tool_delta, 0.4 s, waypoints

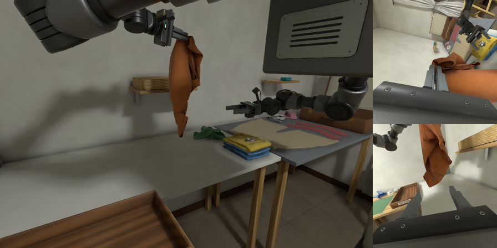R 217 202 895, -97 3 -25, -25 0 97, 70. L -10 -108 823, 74 17 65, -13 98 -12, 5. Base. Camera 1234, 0 29 96, 100 0 0

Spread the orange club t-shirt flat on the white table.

R500501498500499499500 L502500504500499500498 B500500500
